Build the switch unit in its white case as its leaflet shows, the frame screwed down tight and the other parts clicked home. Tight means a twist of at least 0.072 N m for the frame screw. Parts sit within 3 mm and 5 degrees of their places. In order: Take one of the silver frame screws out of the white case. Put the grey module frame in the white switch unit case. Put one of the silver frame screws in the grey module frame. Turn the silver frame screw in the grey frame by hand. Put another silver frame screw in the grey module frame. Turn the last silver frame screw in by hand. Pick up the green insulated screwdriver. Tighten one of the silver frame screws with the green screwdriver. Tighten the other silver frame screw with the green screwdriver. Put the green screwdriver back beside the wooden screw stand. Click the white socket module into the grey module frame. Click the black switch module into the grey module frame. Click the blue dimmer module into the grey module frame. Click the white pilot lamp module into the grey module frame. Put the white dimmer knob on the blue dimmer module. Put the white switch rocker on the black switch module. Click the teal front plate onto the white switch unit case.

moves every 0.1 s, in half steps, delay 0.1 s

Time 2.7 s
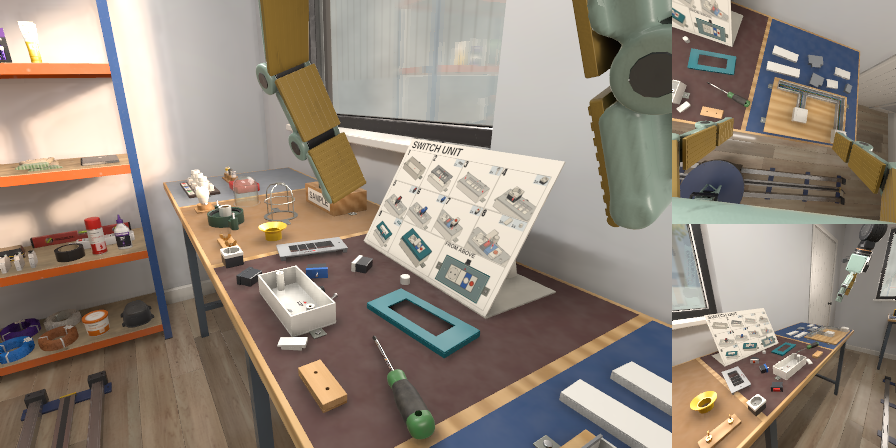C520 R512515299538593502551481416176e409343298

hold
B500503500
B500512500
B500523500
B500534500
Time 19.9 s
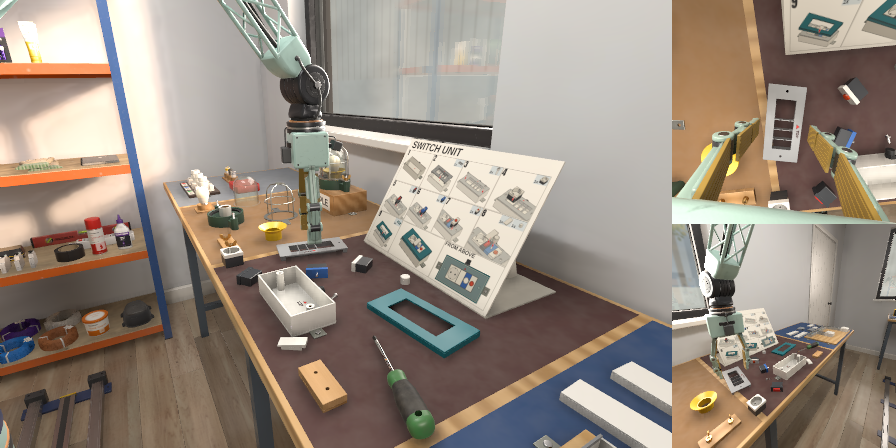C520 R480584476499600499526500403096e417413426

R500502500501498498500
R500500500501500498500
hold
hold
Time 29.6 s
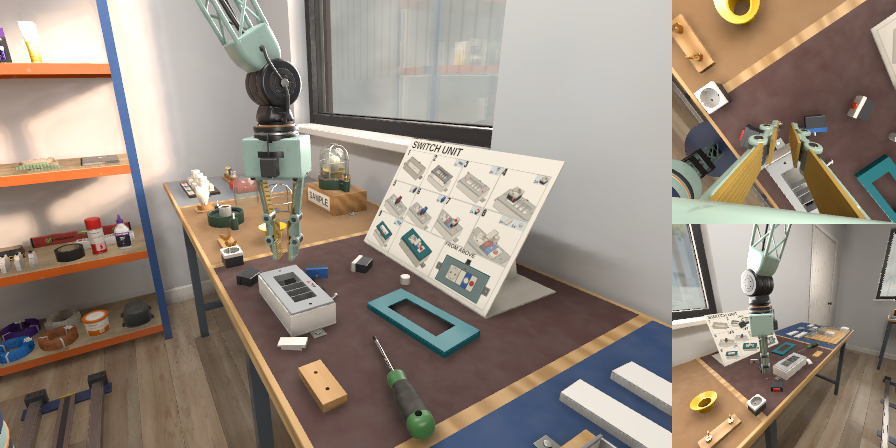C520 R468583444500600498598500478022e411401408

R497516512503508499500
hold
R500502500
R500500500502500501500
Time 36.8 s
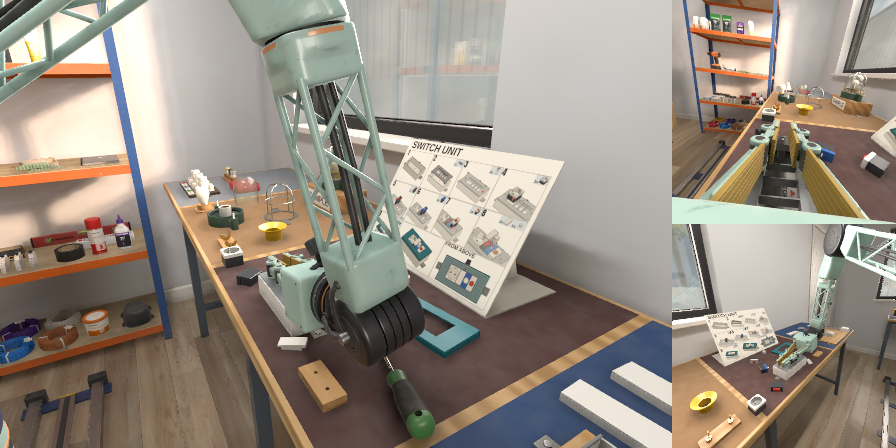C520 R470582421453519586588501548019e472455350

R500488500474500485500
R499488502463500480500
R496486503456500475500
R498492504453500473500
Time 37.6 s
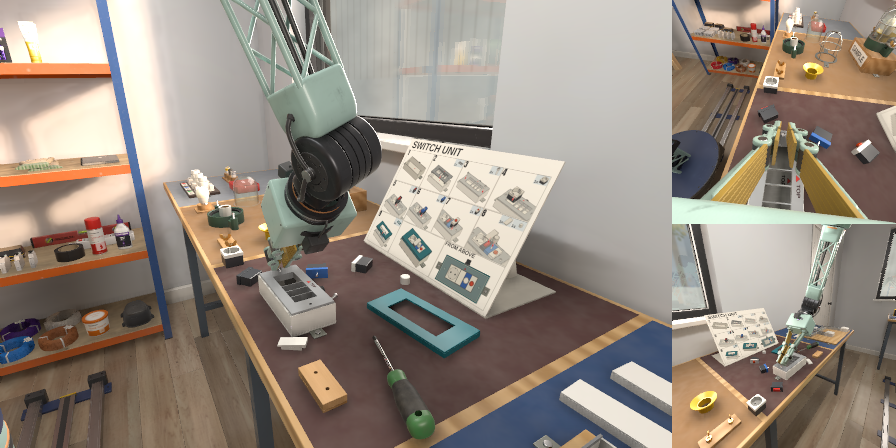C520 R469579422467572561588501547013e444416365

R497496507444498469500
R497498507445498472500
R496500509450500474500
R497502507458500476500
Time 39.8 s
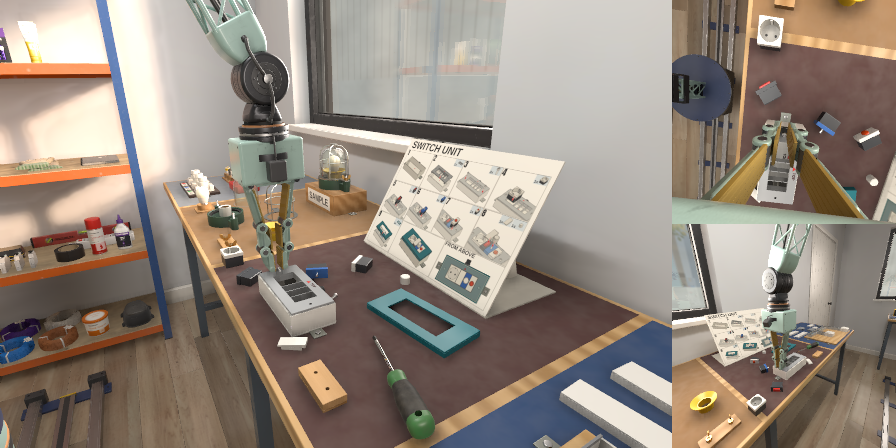C520 R466581426501600501588499548013e410396397

R517502497
R501502527
R483500541
R478500532
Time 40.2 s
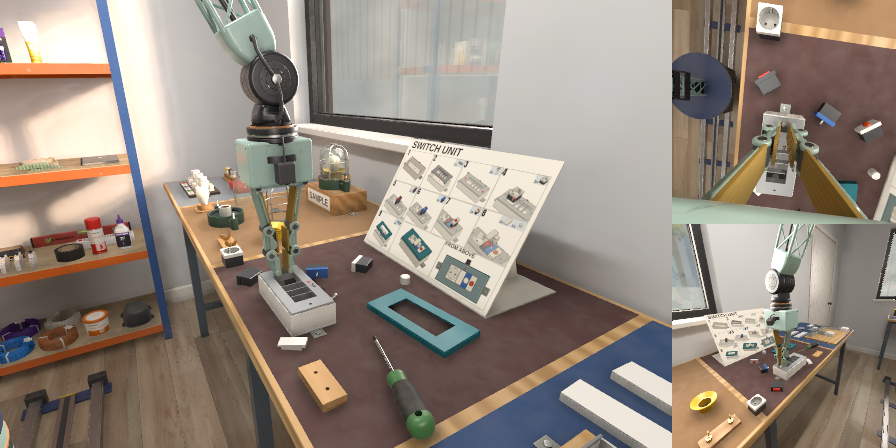C520 R469581424499600500588501548013e412397396

R483500503
R499500473
R518500458
R523500469
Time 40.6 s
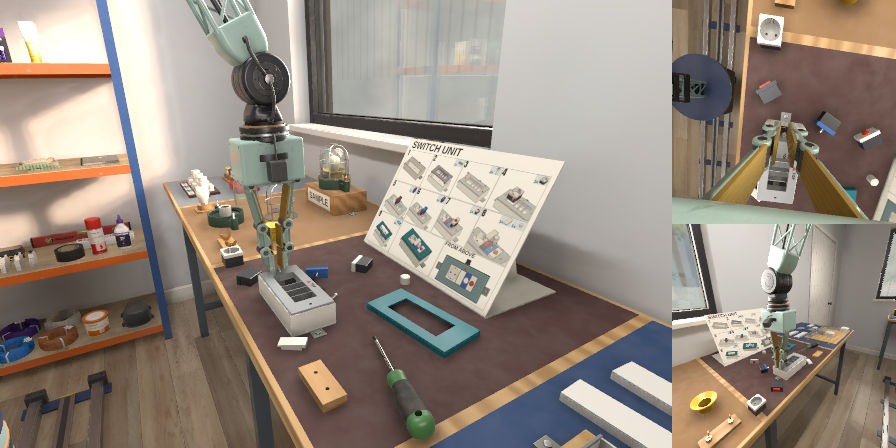C520 R466581426501600500588499548013e410396398

R517500497
R500500529
R482502543
R478500532
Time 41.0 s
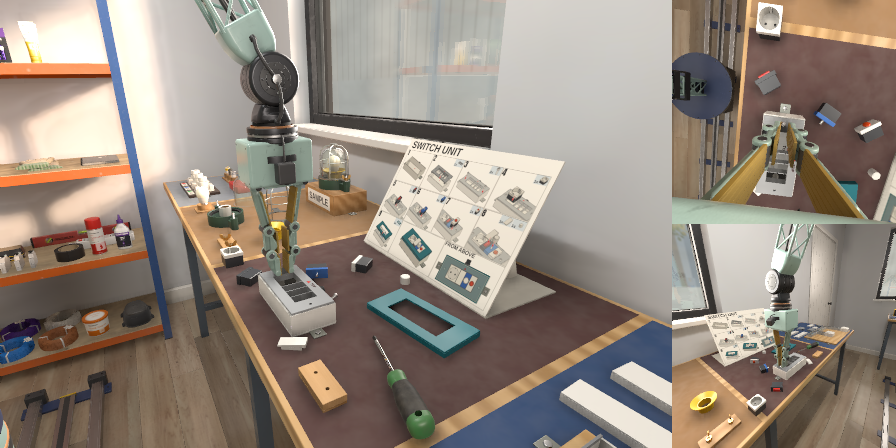C520 R469581424499600500588501548013e412397396

R483500503
R500498471
R518500458
R521502470
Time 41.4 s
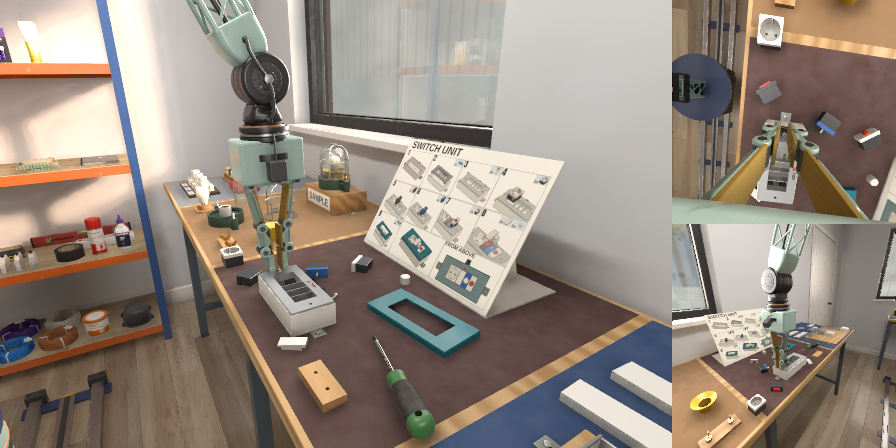C520 R466581426501600500588499548013e410396398

R517502497
R501500527
R482500543
R478500532
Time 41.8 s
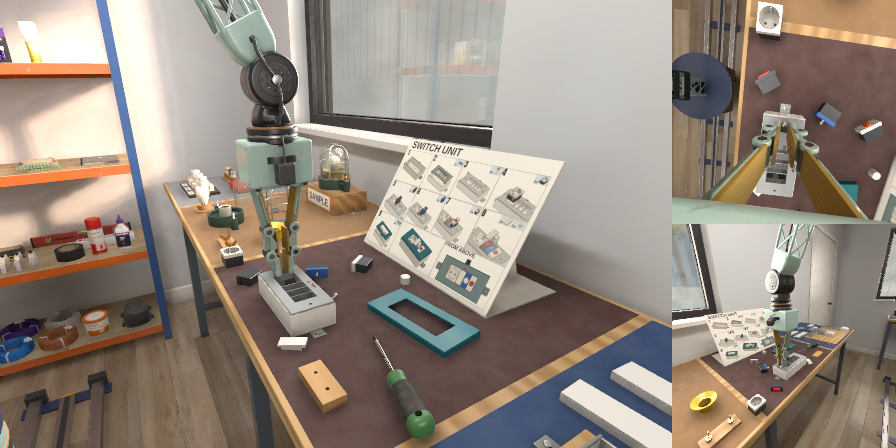C520 R469581424499600500588501548013e412397396

R483500503
R500498471
R518500458
R522502468
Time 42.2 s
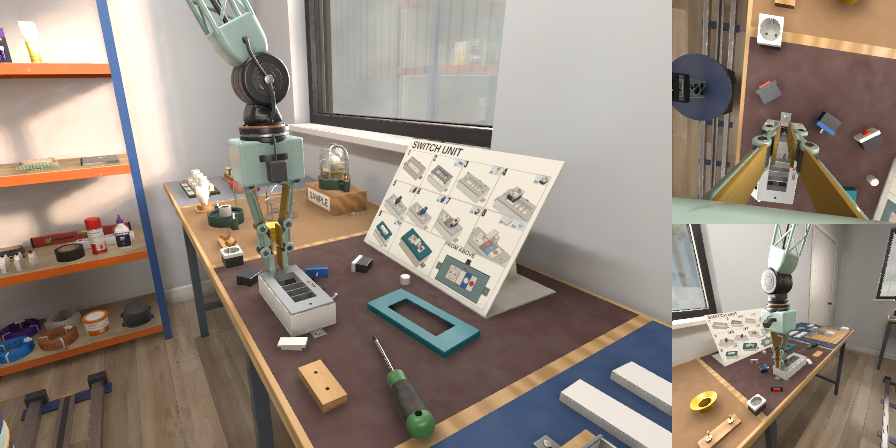C520 R466581426501600500587499548013e410396398

R517500497
R500500529
R484500543
R488500534
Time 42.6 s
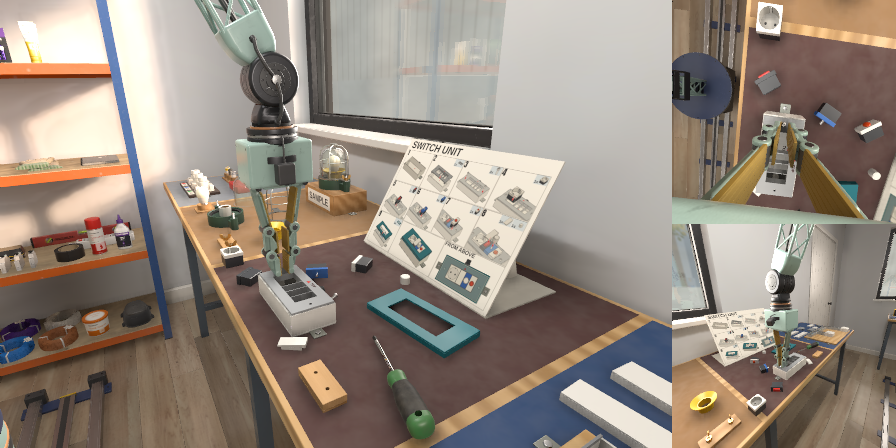C520 R469581424499600500588501548013e412397396

R499500515
R504500506
hold
hold
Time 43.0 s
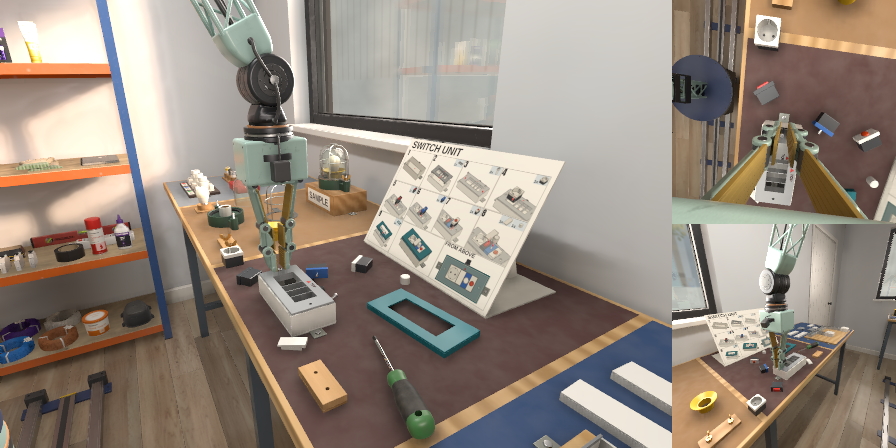C520 R467581428499600499588501548013e411397399

R496500498
R489500490
R500498471
R518498458
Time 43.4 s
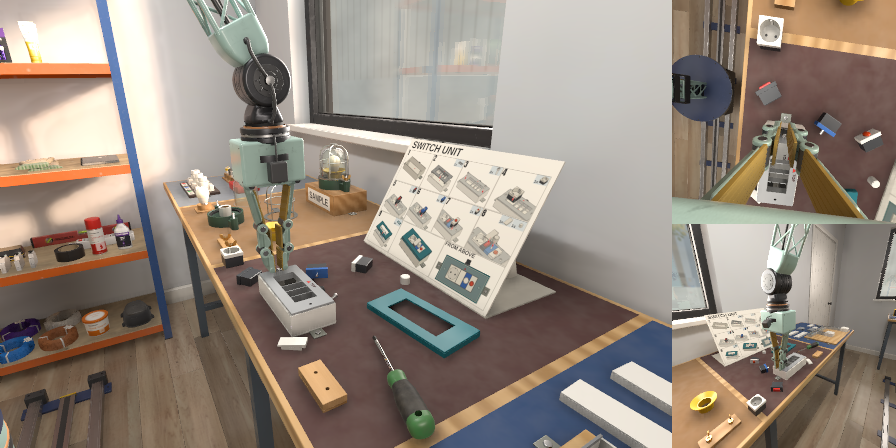C520 R466581427500600500588500548013e410397399

R522500468
R517502497
R500502529
R482500543
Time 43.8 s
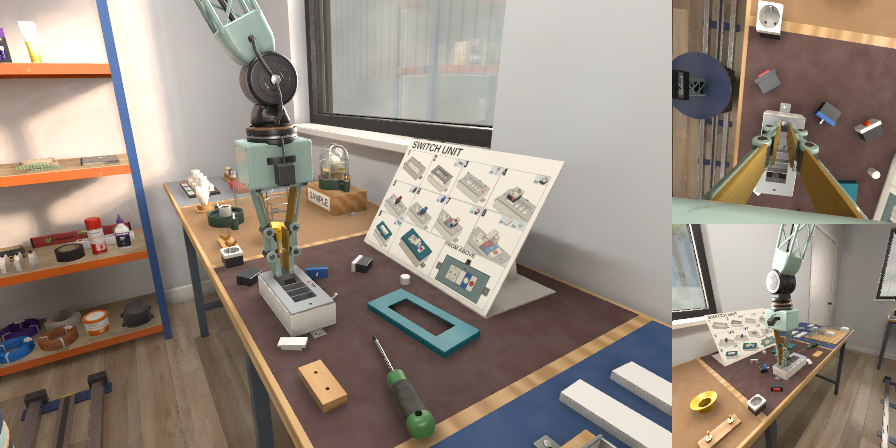C520 R469581423499600501588500548013e412397395

R479498530
R484500501
R500500471
R518500458
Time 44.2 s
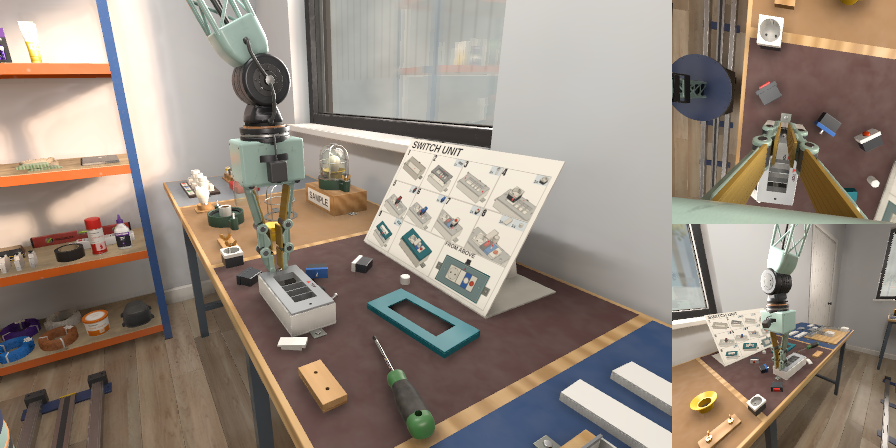C520 R466581427501600500588500548013e410397399

R521500470
R516500499
R500500529
R483500541
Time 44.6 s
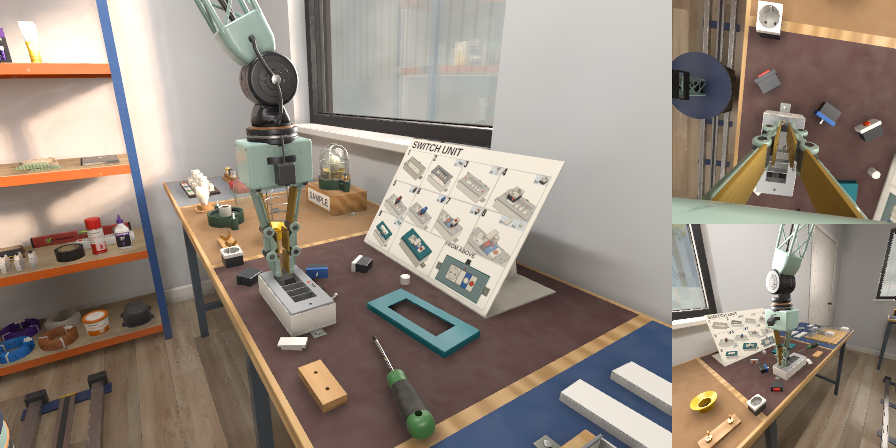C520 R469581423499600500588501548013e412397395

R479500530
R483500503
R499500473
R518500458
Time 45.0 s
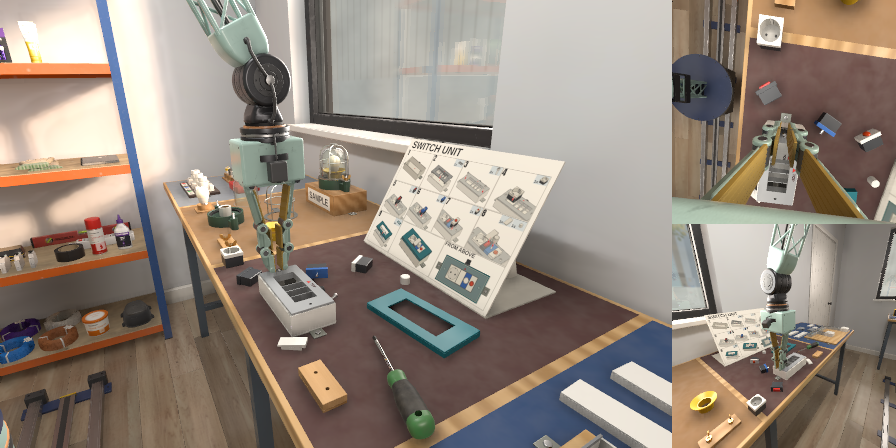C520 R466581427501600500588500548013e410397399

R522500468
R517500497
R500500529
R483500541
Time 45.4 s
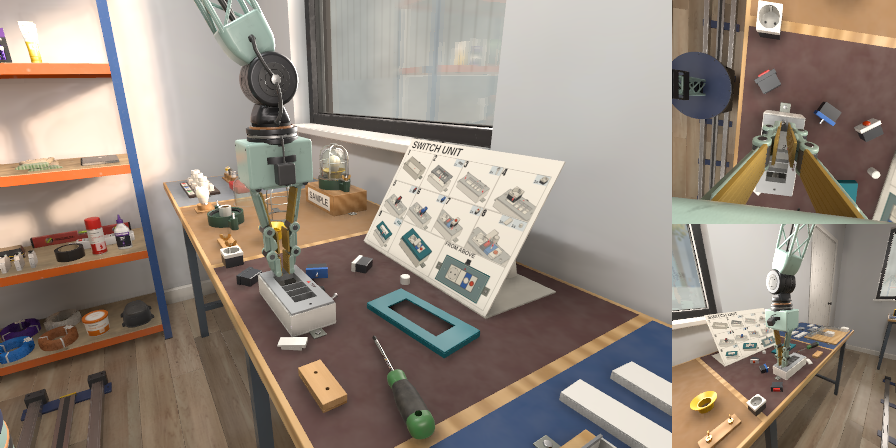C520 R470581423499600501588500548013e412397395

R481504526
R490502502
R499496488
R504488486
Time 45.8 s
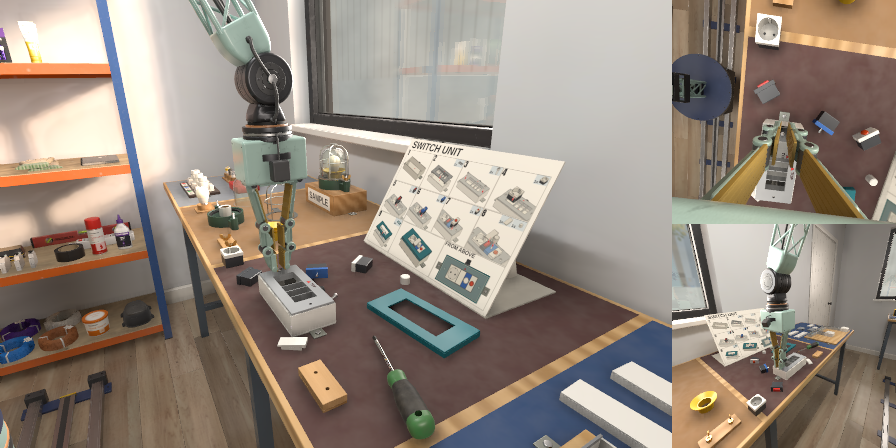C520 R467581427500600500588500548013e410397399

R505486489
R503492493
hold
R500498500
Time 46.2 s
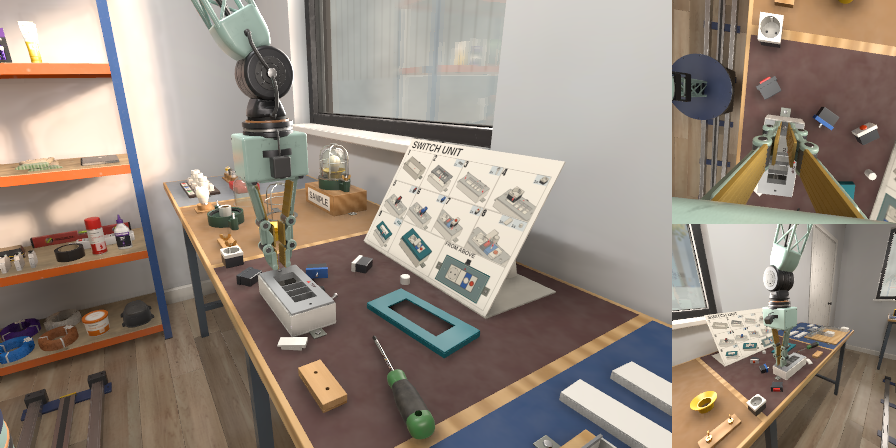C520 R468579425500600500588500548013e409395396

hold
hold
hold
R503490499500502500500
R507480499500508500500
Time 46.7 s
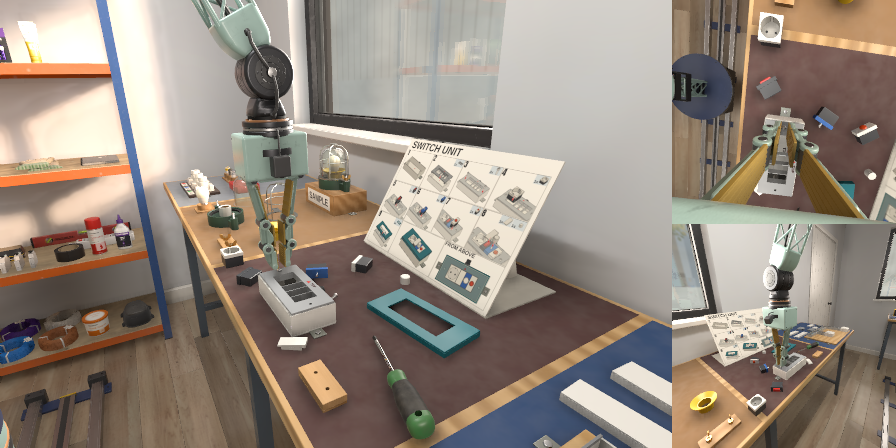C520 R468578425500600500588500548013e409395396

R521466497500526500500
R538460494500544500509
R553470490500558500500
R562490489500568500500
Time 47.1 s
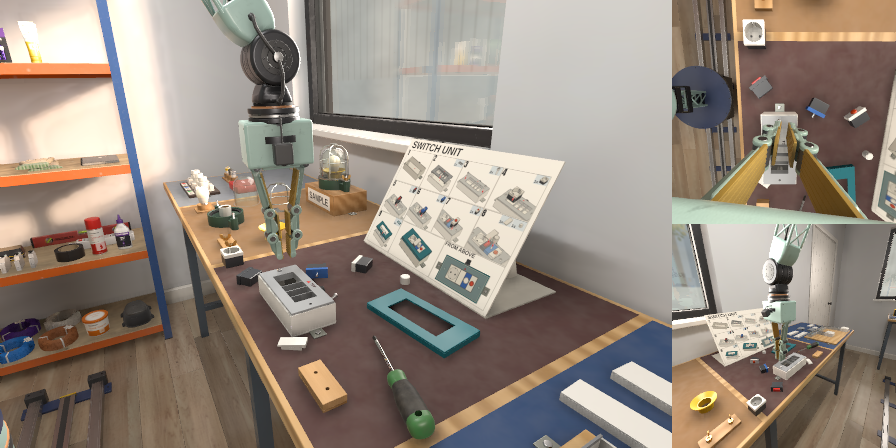C520 R472572424500600500595500531013e407393393

R569512490500572500500
R567524489498574499500
R563540488498572499500
R560550490499568497500
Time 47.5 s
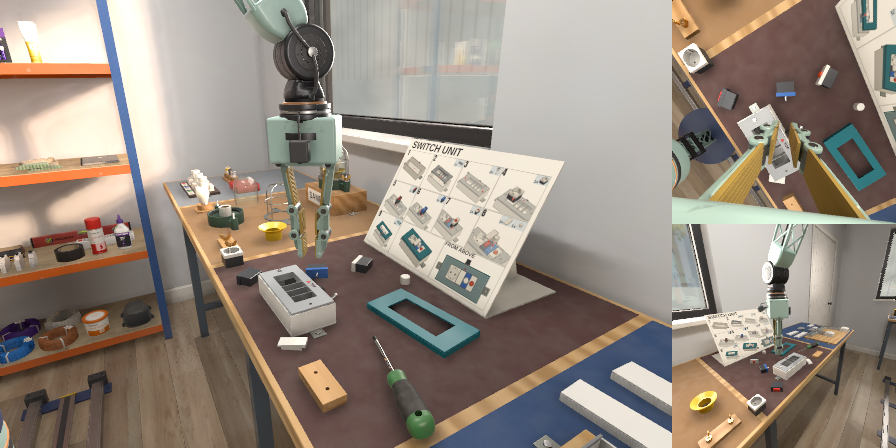C520 R486573422499600500598501478022e416398393

R547554493500556496500
R534552494500542496500
R520538496500526496500
R510522498500512496500
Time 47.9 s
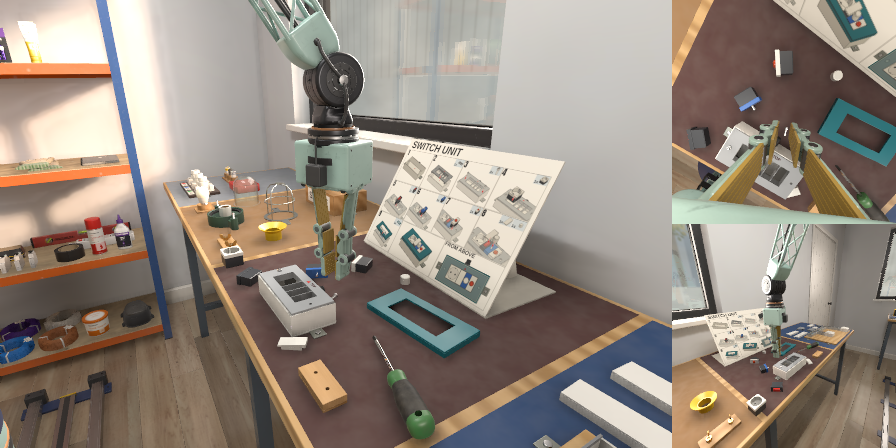C520 R497583420499600500579501439022e428407394

R500508500501504498500
hold
hold
hold
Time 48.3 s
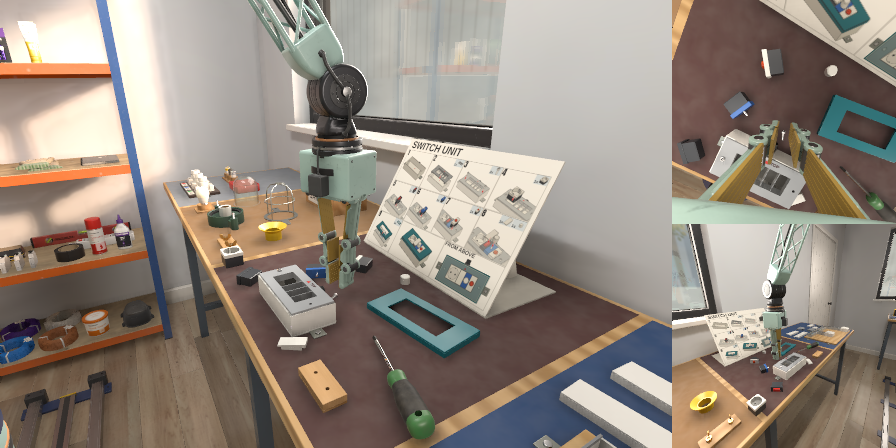C520 R498587420499600500575501434022e430409394

hold
R500508500
R500516500
R500526500
